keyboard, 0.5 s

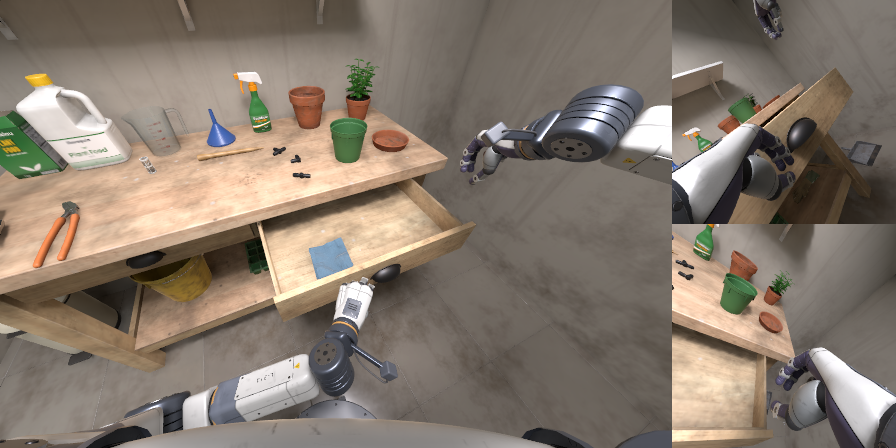R 311 295 437, -1 98 21, -3 -21 98, 22, tips 15 28 124, 24 65 125, 6 65 125, -10 40 66, -22 40 59. L 77 571 274, 21 80 56, -28 60 -75, 7, tips 15 -36 124, 23 -58 125, 6 -58 125, -10 -40 66, -22 -39 59. Base. Camera 607, 0 73 69, 100 0 0

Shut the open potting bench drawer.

L> a24 f13 w53 i3 q6 l1
